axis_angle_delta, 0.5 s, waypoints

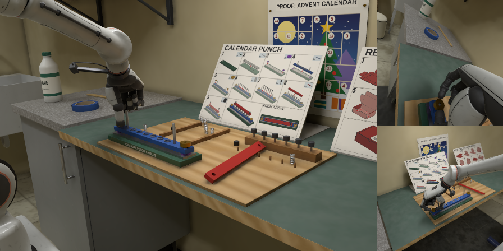R 530 242 916, 2 2 -100, 62 79 3, 15, tips 20 41 154, 30 90 156, 9 63 99, -14 59 89, -31 58 80. Base. Camera -56 -750 1229, 63 72 -28, 74 -67 -5

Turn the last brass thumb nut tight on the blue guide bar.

position: 0.0 0.1 0.0; rotation: 0.06 -0.08 -1.00 0.5; gripper: 0.0; thumb: -0.6 1.5 -0.1; index: 0.5 -1.5 -0.3; middle: 0.0 0.0 0.0; ring: 0.0 0.0 -0.1; little: 0.1 0.0 0.0
